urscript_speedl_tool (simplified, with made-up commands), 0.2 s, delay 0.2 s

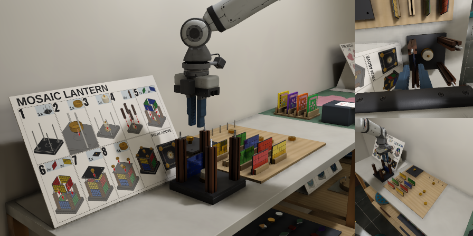R 44 256 977, -1 100 0, 74 0 -67, 18. Camera 423, -1 24 97, 100 2 0

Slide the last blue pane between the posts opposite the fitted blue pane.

speedl(in_tool([0.255, 0.003, 0.035, 0.00, 0.00, 0.00]), a=5)
rq_move(214)
